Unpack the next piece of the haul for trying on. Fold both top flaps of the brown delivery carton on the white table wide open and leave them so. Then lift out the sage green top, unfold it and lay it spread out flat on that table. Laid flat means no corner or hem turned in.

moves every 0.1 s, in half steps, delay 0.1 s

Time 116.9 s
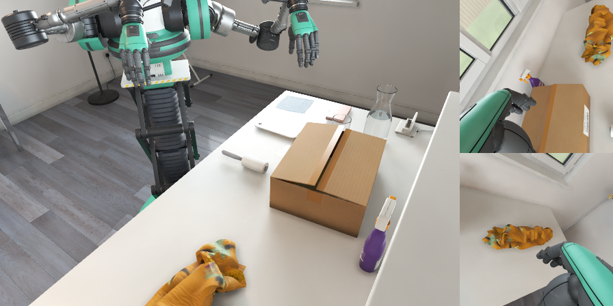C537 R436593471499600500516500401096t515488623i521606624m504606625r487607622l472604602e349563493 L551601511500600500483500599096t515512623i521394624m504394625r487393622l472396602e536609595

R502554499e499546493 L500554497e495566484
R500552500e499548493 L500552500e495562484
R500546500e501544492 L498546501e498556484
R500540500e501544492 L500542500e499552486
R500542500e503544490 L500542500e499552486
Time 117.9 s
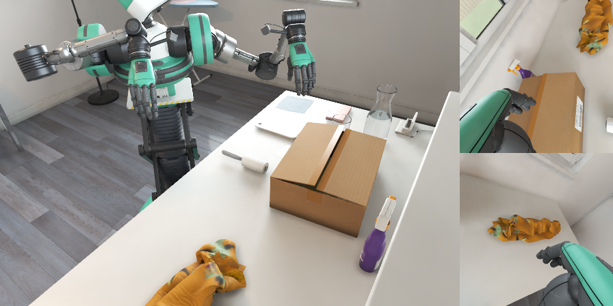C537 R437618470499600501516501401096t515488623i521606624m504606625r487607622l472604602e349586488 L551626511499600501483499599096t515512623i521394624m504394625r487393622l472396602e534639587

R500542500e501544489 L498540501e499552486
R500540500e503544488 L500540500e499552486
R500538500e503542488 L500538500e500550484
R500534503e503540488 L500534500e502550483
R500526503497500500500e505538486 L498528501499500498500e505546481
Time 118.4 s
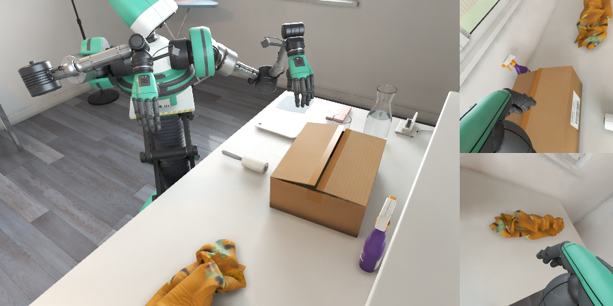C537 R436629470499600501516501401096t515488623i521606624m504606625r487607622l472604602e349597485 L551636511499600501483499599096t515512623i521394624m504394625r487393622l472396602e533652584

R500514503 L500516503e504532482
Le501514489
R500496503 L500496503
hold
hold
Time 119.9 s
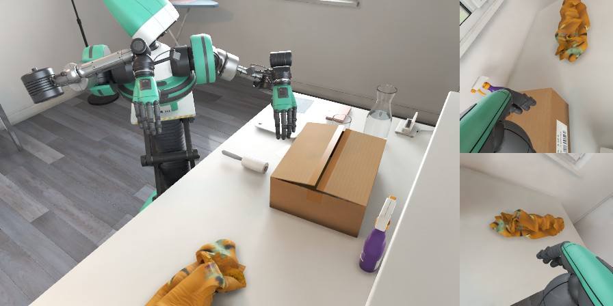C537 R437631471499600500516500401096t515488623i521606624m504606625r487607622l472604602e350602483 L533652484500600501500499600096t515512623i521394624m504394625r487393622l472396602e538652577

L441540409497516500500
L443542410498516501500e499498430
L441540409497516502500
L439542406497518502500
L439540406497518500500
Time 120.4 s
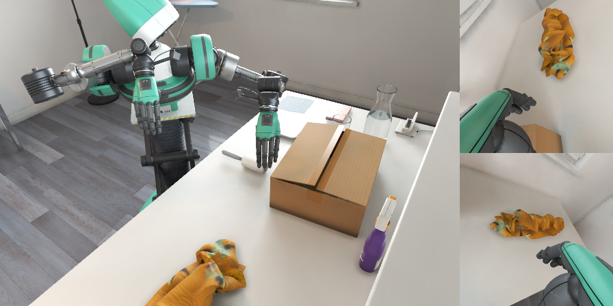C537 R437631471499600500516500401096t515488623i521606624m504606625r487607622l472604602e350603483 L518662461499600501515499599096t515512623i521394624m504394625r487393622l472396602e539648561

L437540407497516500500
L438542408497516500500
L445554416499514498500
L452568426499512498500
L462588446497510500500
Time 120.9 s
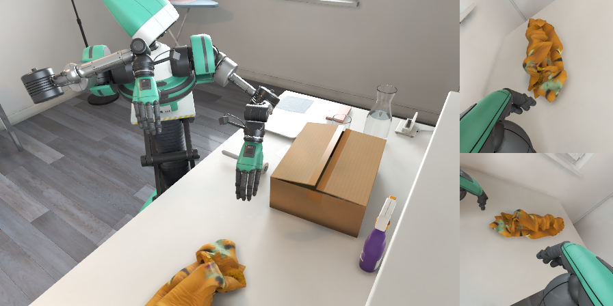C537 R436631471499600500516500401096t515488623i521606624m504606625r487607622l472604602e350603483 L504673440500600501527499596096t515512623i521394624m504394625r487393622l472396602e527656539

L476602466
L485612481
L489610486
L485596481
L481572472
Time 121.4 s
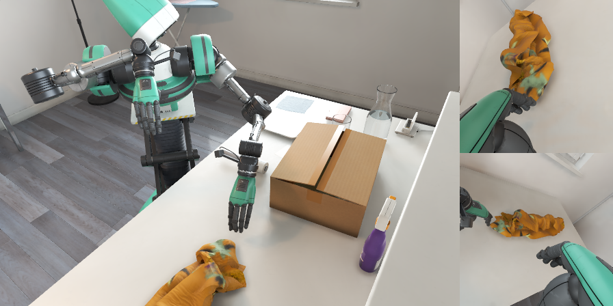C537 R437631471499600500516500401096t515488623i521606624m504606625r487607622l472604602e350603483 L498701431499600500531500595096t515512623i521394624m504394625r487393622l472396602e519663535

L470540458
L462514448
L458500444
L460498442
L460498442
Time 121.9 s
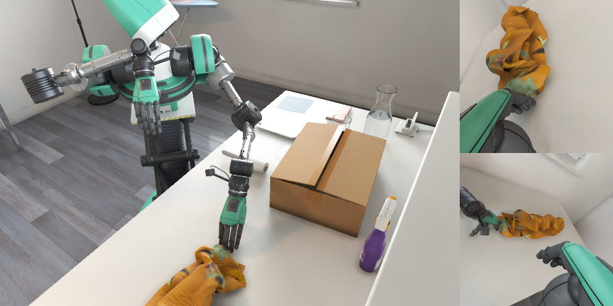C537 R436631471499600500516500401096t515488623i521606624m504606625r487607622l472604602e350603483 L489708419499600500531500595096t515512623i521394624m504394625r487393622l472396602e509664526

L458498444
L457498442
L460498442
L466498450
L476496463499500498500
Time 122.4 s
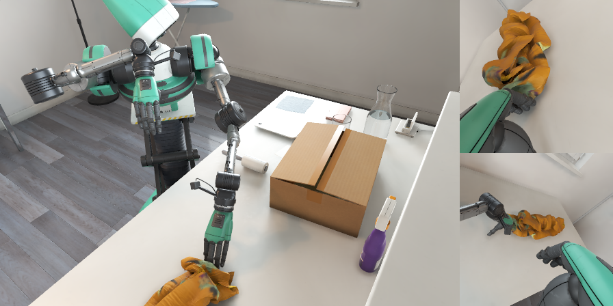C537 R436631471499600500516500401096t515488623i521606624m504606625r487607622l472604602e350603483 L479708404499600500531500595096t515512623i521394624m504394625r487393622l472396602e494655511

L497490492m500499500
L516478520
L545470541499500498500
L566460545496502498500
L587460536493504495500
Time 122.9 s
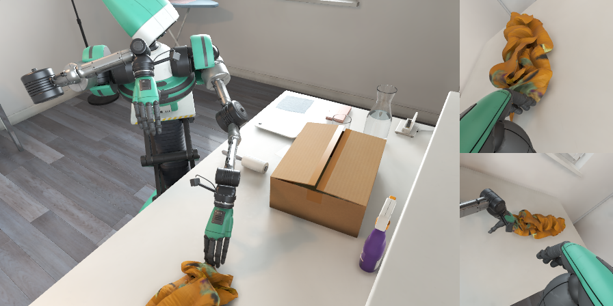C537 R436631471499600500516500401096t515488623i521606624m504606625r487607622l472604602e350603483 L482703406501600499532501595096t515512623i521394624m504393625r487393622l472396602e495655511

L598466525494506492500
L606468516494506492500
L608470515491506492500e548482523
L608470515491506492500
L608470515491506492500
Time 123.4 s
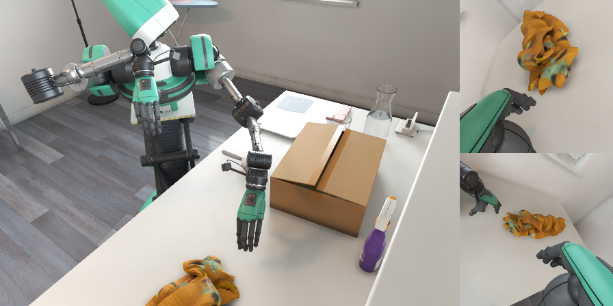C537 R436631471499600500516500401096t515488623i521606624m504606625r487607622l472604602e350603483 L508695411507599491537505593096t515512623i521394624m504393625r487393622l472396602e510655519

L608470515491504492500
L607470513490504490500
L607476510491504492500
L605480507495504494500
L591488505498502497500
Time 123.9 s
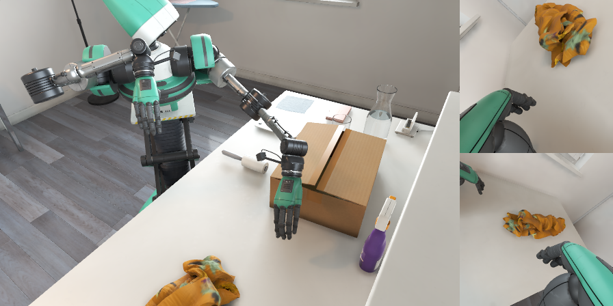C537 R436631471499600500516500401096t515488623i521606624m504606625r487607622l472604602e350603483 L534688413513598484541510591096t515512623i521394624m504393625r487393622l472396602e518649522

L571494506
L546500517
L528500529
L522500538
L520498538
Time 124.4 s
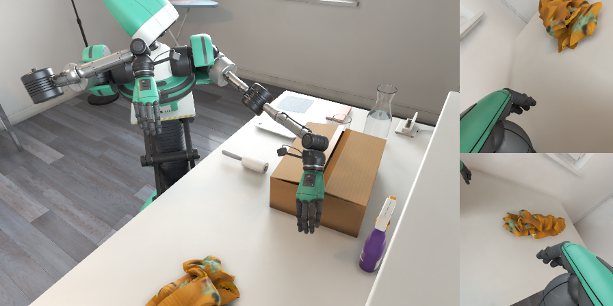C537 R436631471499600500516500401096t515488623i521606624m504606625r487607622l472604602e350602483 L550687417514597482542510590096t515512623i521394624m504393625r487393622l472396602e519643520

L518500536
L514498527t500503499
L502492503
L488482479
L479456470504494505500
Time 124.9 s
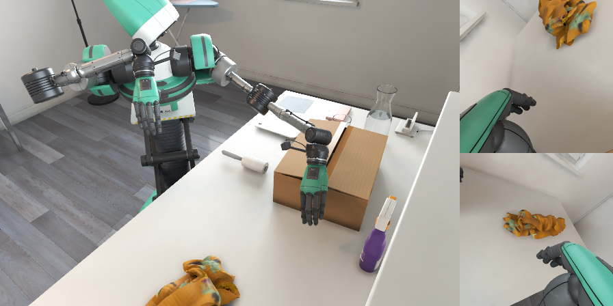C537 R437631471499600500516500401096t515488623i521606624m504606625r487607622l472604602e350603483 L554686423514597482542511590096t515512623i521394624m504393625r487393622l472396602e524647527

L484432477510484510500
L493412491514478515500t500499500
L499404506515474516500
L506410518515470513500
L515424529515468506500
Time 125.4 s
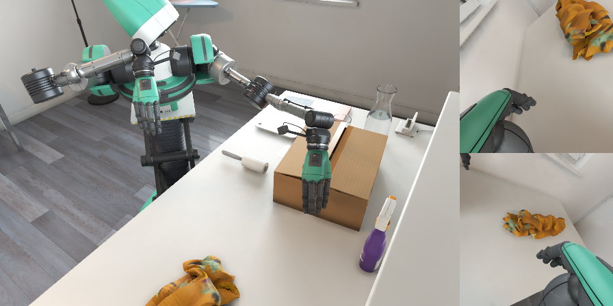C537 R436631471499600500516500401096t515488623i521606624m504606625r487607622l472604602e350602483 L551667420506600494525505597096t515512623i521394624m504393625r487393622l472396602e521636520

L522448538509466495500
L527470547506466488500e542518551
L528488552505468483500
L531492552505470481500
L529494551504470479500
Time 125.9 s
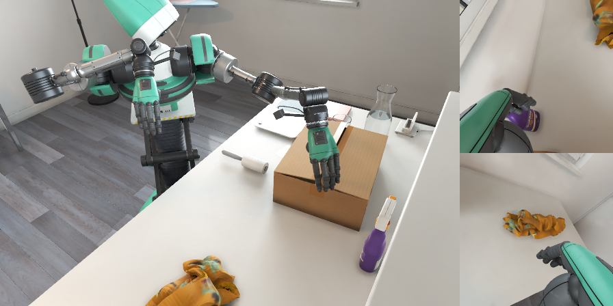C537 R437631471499600500516500401096t515488623i521606624m504606625r487607622l472604602e350602483 L558657432514599503496497600096t515512623i521394624m504393625r487393622l472396602e529636528

L531494549504470479500
L532494551504470479500
L532494551502470480500
L530496548502472480500
L526496543504474482500
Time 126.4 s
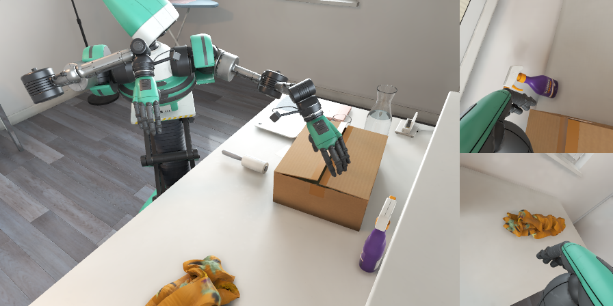C537 R436631471499600500516500401096t515488623i521606624m504606625r487607622l472604602e350602483 L567655445530595512468498595096t515512623i521394624m504393625r487393622l472396602e535638540

L520496532505480486500
L514496522503486490500
L507498512
hold
hold
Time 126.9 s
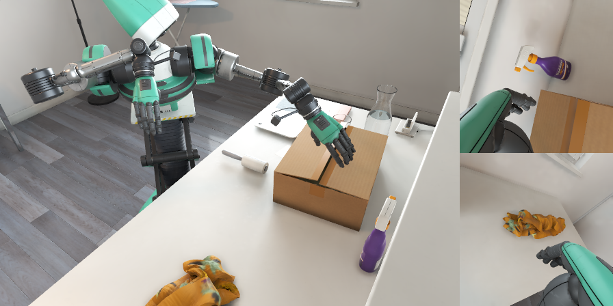C537 R436631471499600500516500401096t515488623i521606624m504606625r487607622l472604602e350602483 L571655452536591518456500590096t515512623i521394624m504393625r487393622l472396602e538638545

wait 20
Lt505498501i500497499
Lt533477502i501487494m500492499r500497499
Lt556447490i503478488m500481495r499488496l498496497
Lt552420469i505469477m500467487r497475488l494493495
Lt516412454i504475479m500467483r496473484l491487489
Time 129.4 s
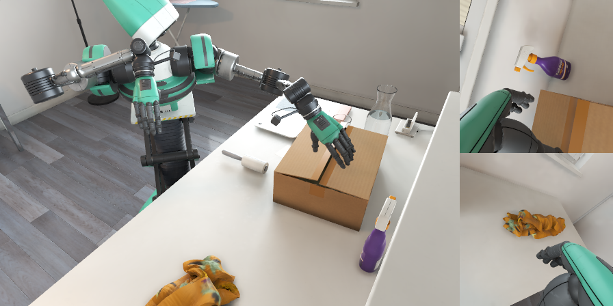C537 R436631471499600500516500401096t515488623i521606624m504606625r487607622l472604602e350602483 L571655452536591518456500590092t549491624i522383619m504384624r487389620l472395602e538638545

Lt484433460m500478486r497481486l491485486
Lt479465480i501494493m501489491r498490492l494489489
Lt491491495m501497496
Lt498499500i499515509m500509505r500502502l498498497
Lt502502502i498539511m500533514r501520511l500507504
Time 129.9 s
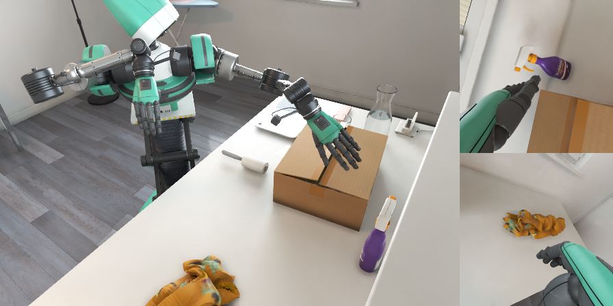C537 R436631471499600500516500401096t515488623i521606624m504606625r487607622l472604602e350602483 L571655452536591518456500590028t560399576i526361603m505350605r483360603l462382591e538638545

Lt502504503i498551504m500549508r503544511l504525508
Lt503504503i499538494m500547499r503552500l506541503
Lt503503502m500529495r502539491l505538494
Lt502502501i500506497m500513497
Li500504497m500507498
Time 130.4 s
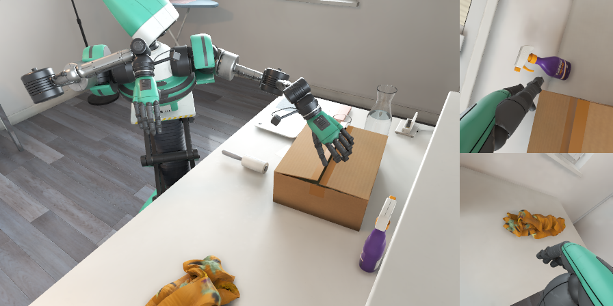C537 R436631471499600500516500401096t515488623i521606624m504606625r487607622l472604602e350602483 L571655452536591518456500590000t564403579i523416608m504408614r486416609l467423596e538638545

Ll501502498
L500510500500498500500l501501499
L500530500m500501499
L499556498
L497572500
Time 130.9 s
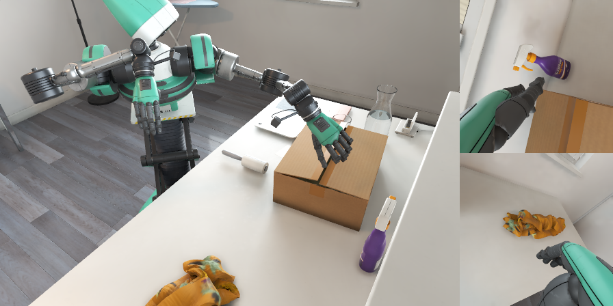C537 R436631471499600500516500401096t515488623i521606624m504606625r487607622l472604602e350602483 L571657452536591518455500590000t565404580i523420605m505415611r487421605l469431591e537639545

L496572498
L497556500
L499542498
L500534500
L498530501
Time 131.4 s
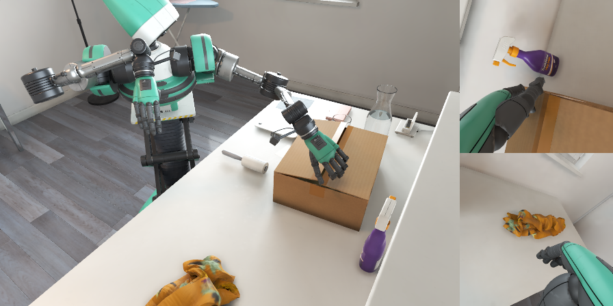C537 R437631471499600500516500401096t515488623i521606624m504606625r487607622l472604602e350602483 L570673451536591518455500589000t565405580i523420605m505416611r487421605l468431591e537643547

L498528501
L500522500
Li500499502
L500518503
hold
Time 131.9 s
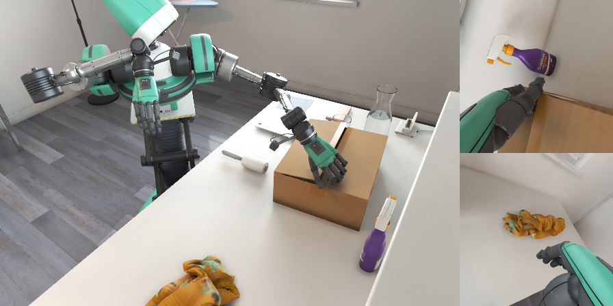C537 R436631471500600500516500401096t515488623i521606624m504606625r487607622l472604602e350602483 L570677451537592517455501589000t565405580i523421603m504416610r487421605l468431591e537645548

Li501498503m501500501
L500512503i501498504
L495506504
L494500505i501498504
L489498506
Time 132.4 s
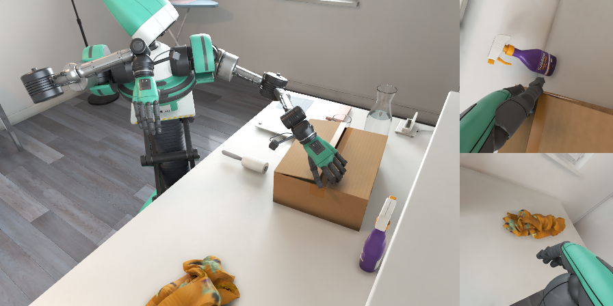C537 R436631471499600500516500401096t515488623i521606624m504606625r487607622l472604602e350603483 L570676451537592517455502589000t565405580i523419605m505416611r487421605l468431591e537645549

L485498510
L477500513e506492511
L474500515i501501500
L474498515i501502500
L475488514i500502499
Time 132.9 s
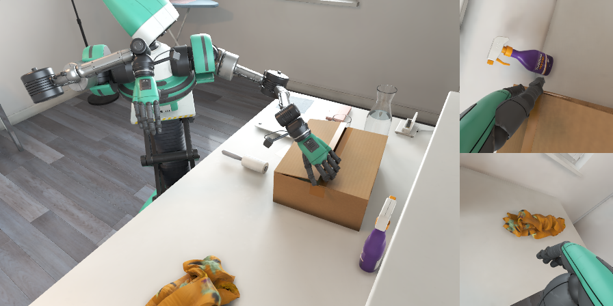C537 R436631471499600500516500401096t515488623i521606624m504606625r487607622l472604602e350602483 L565676454536591518455500589000t565405580i524418607m505416611r487421605l468431591e538643551

L479472512
L476450511498500504500i499501498
L471426515496500508500
L459412522494500512500i500501499
L447410529494502518500
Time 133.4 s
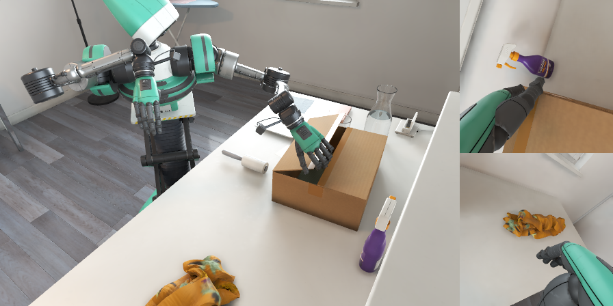C537 R437631471499600500516500401096t515488623i521606624m504606625r487607622l472604602e350602483 L559664457533593516455500589000t565405580i523420605m505416611r487422605l468431591e540641553

L433420537493506521500
L422432546496510521500
L413452551499514521500
L408470554503520523500
L409494553506526523500e511470547
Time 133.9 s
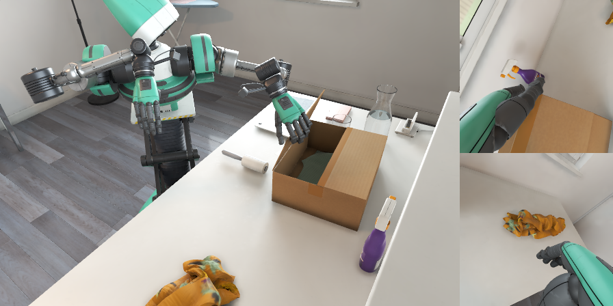C537 R437631471499600500516500401096t515488623i521606624m504606625r487607622l472604602e350602483 L539648468518598510463497593000t565405580i523420605m505416611r487422605l468431591e542635559

L417514550510530523500
L426536545510532523500
L432558540510532523500
L446582532509526518500
L463600521507516515500i500499500
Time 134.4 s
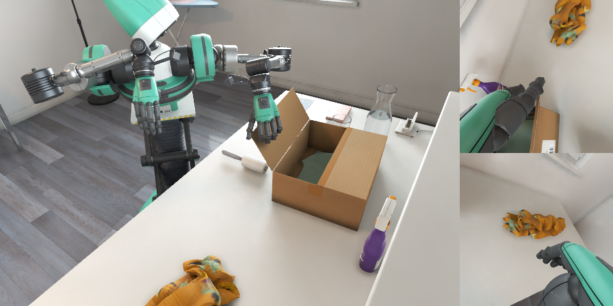C537 R436631471499600500516500401096t515488623i521606624m504606625r487607622l472604602e350602483 L519655480504599515491485598000t565405580i523420605m505416611r487422605l468431591e545626573

L483602514
L496588508498496504500
L505542509493484501500
L510480515490472500500
L520444512488464497500
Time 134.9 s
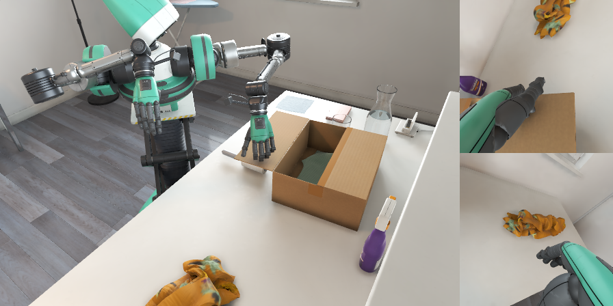C537 R437631471499600500516500401096t515488623i521606624m504606625r487607622l472604602e350603483 L516674483498599515489485598000t565405580i523419605m505416611r487422605l468431591e544616579

L534448504486462495500
L554474491486462495500
L575500479485464494500
L588520469484464492500
L591530467483464491500
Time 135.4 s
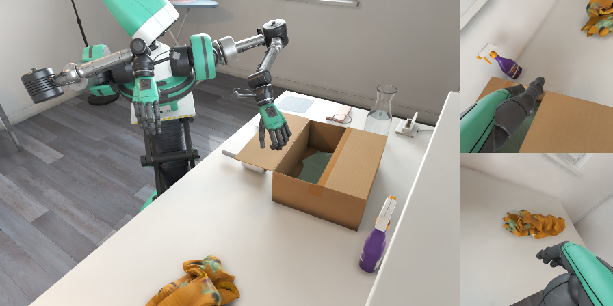C537 R436631471499600500516500401096t515488623i521606624m504606625r487607622l472604602e350602483 L529666481500600501457499590000t565405580i523419605m505416611r487422605l468431591e542605585

L587546465484468490500
L577566465487474490500
L564586465487478490500
L553596467487482490500
L550592466489486489500
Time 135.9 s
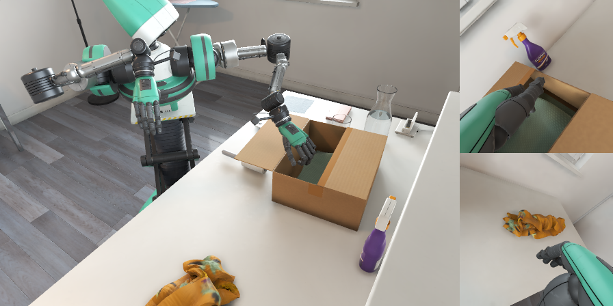C537 R436631471499600500516500401096t515488623i521606624m504606625r487607622l472604602e350602483 L549682472508599489436513576000t565405580i523419605m505416611r487422605l468431591e544617579

L557578463489488489500
L566552458489488489500
L574524455490490487500
L566482458490492487500
L548438470490494487500
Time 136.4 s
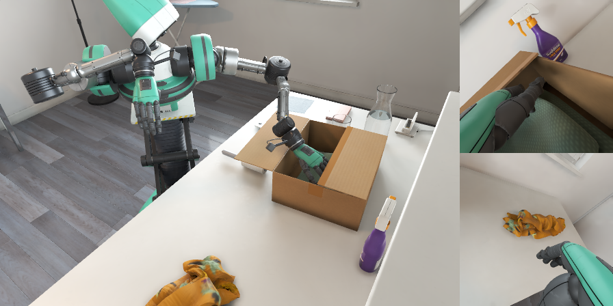C537 R437631471499600500516500401096t515488623i521606624m504606625r487607622l472604602e350602483 L566695461519597482431526567000t565405580i523419605m505416611r487422605l468431591e543638572

L536406477489494489500
L535396480490494490500e504482489
L545402473491494489500e501492479
L561416465491496489500m499500499
L575434456493496491500
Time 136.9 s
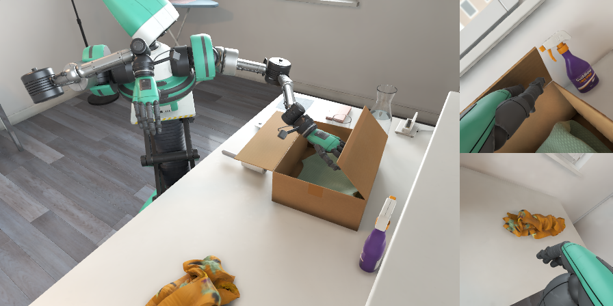C537 R436631471499600500516500401096t515488623i521606624m504606625r487607622l472604602e350603483 L577672454529593475430538561000t565405580i523419605m505416611r487422605l468431591e543637568

L587452452493496491500
L593476447491494489500
L596502445491494489500
L592530448493496491500m500499501
L582558456494498492500
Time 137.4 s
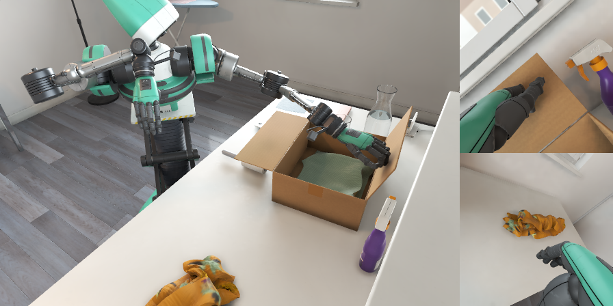C537 R436631471499600500516500401096t515488623i521606624m504606625r487607622l472604602e350602483 L601665441536588471431547555000t565405580i523419605m504416610r487422605l468431591e538643551

L561570470499500496500
L533562490503502500500
L504522515505504506500
L474472541509508511500
L456436560514514515500
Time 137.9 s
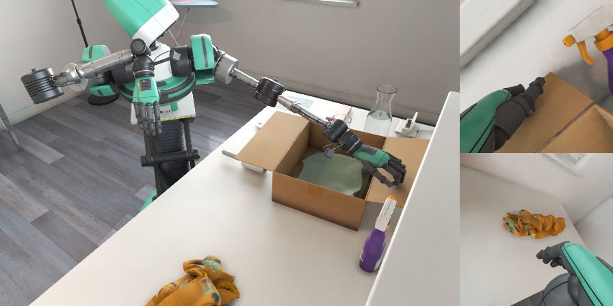C537 R436631471499600500516500401096t515488623i521606624m504606625r487607622l472604602e350603483 L610676437535589471431545557000t565405580i523419605m504416611r487422605l468431591e532644536

L449428571517522515500e548464600
L453444570517530512500
L462464565516536510500
L473480559513538507500
L479486557514538505500
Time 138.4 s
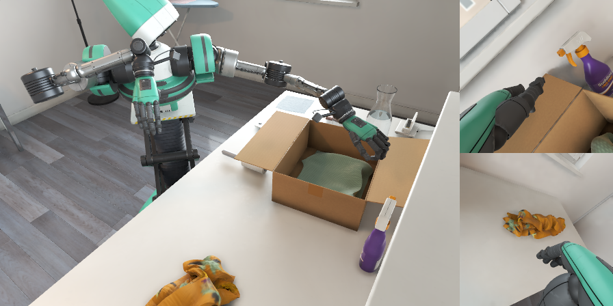C537 R436631471499600500516500401096t515488623i521606624m504606625r487607622l472604602e350602483 L600663453522595477441532575000t565405580i523419605m504415611r487422605l468431591e542636560

L479486557514540505500
L479486557512540506500
L479486557511538504500
L478486556511538504500
L478486556511540504500
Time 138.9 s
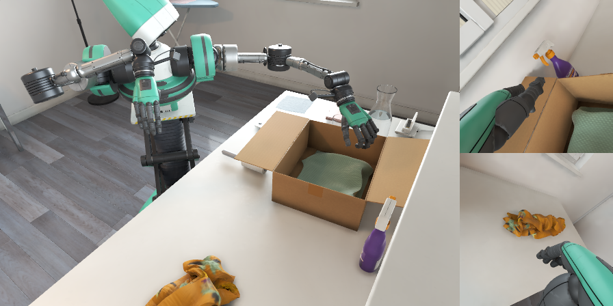C537 R437631471499600500516500401096t515488623i521606624m504606625r487607622l472604602e350602483 L593660469512598482473520594000t565405580i523419605m504415611r487422605l468431591e545625574

L480486556512540506500
L480488556514538505500
L478488556512538503500
L478486556512538503500
L479486557511540504500
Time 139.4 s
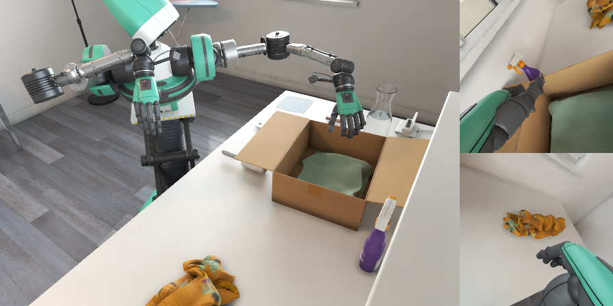C537 R437631471499600500516500401096t515488623i521606624m504606625r487607622l472604602e350602483 L588657481505599489503511599000t565405580i523419605m504415611r487422605l468431591e544614581

L480488556512538506500
L479488552511536504500
L482490545511530504500
L486494534510522503500
L492496519506514501500
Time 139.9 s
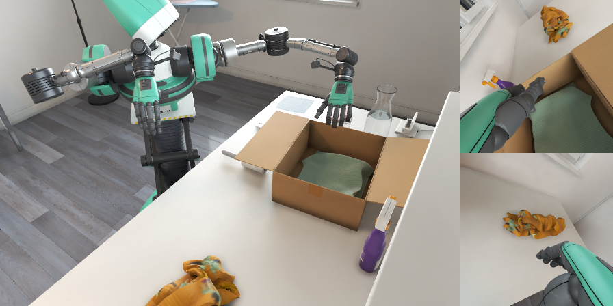C537 R437631471499600500516500401096t515488623i521606624m504606625r487607622l472604602e350602483 L583653496500600498536502593000t565405580i523419605m504415611r487422605l468431591e543611583

L497498510
L500500503501502502500
hold
hold
hold
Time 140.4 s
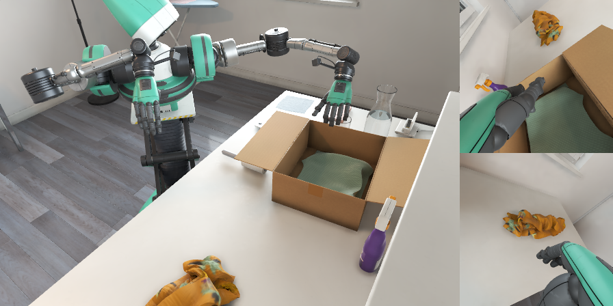C537 R436631471499600500516500401096t515488623i521606624m504606625r487607622l472604602e350602483 L582653498500600500540500592000t565405580i523419605m504415611r487422605l468431591e543612583

Lt502502502i500500503
Lt511521515i499495512m500498503r500499502l500500501
Lt505553533i499481517m500491508r500493508l501495507
Lt477580541i498479515m500485511r501482514l502482514
Lt443585528i499483506m500485509r501479513l502467509
Lt451554513i499497503r501483507l503472503
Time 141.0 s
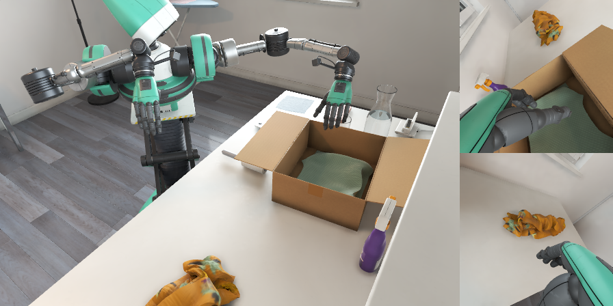C537 R437631471499600500516500401096t515488623i521606624m504606625r487607622l472604602e350602483 L582653498500600500540500592053t561468620i522397624m504403622r487408618l470418603e543612583

Lt467528499i499500500m500495502
Lt489512497i500499500m500496501r500495500
Lt494507498
hold
hold
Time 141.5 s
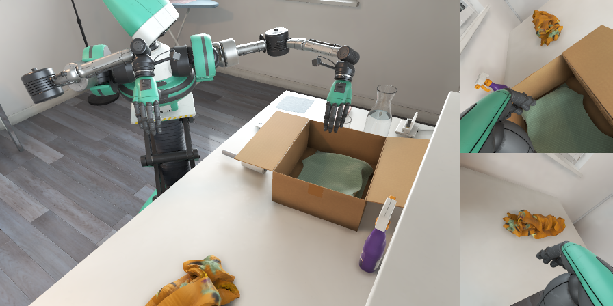C537 R436631471499600500516500401096t515488623i521606624m504606625r487607622l472604602e350602483 L582653498500600500540500592096t516512623i521394624m504394625r487394621l473399604e543612583

Ll499496498
hold
hold
hold
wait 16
L495520504t500497501i500503501m500503500r500503500l500502501
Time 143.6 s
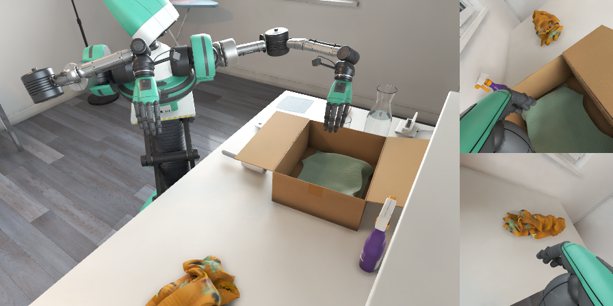C537 R436631471499600500516500401096t515488623i521606624m504606625r487607622l472604602e350602483 L582653498500600500540500592096t515513623i521394624m504394625r487394621l472395602e543612583

L490544510t500493501i500506501
L486574518497498500500t500491501i500508501m500506500r500505500l500503502
L484592522t500491500i500509500m500508500r500507500l500504502
L483604526497496500500m500512500r500512500l500507503
L481606525t499493500i500507500m500513500r500512500l501507503
